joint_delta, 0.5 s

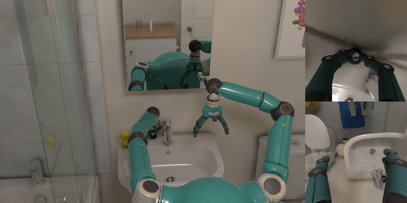R joints 155 58 -84 94 128 -102 -17, 433 -72 1106, 0 0 -100, 0 100 0, 126, tips 0 -75 146, 12 74 147, -12 74 147. L joints 121 38 -94 35 -84 57 -44, 820 182 861, 50 0 -86, 30 -94 18, 18, tips 0 17 145, 12 -11 146, -12 -25 146. Torso joints 352. Camera -907 247 1998, 88 -4 -47, -5 -100 -2

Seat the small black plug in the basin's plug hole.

L518568487614482501554482t500497500i500504499m500503500
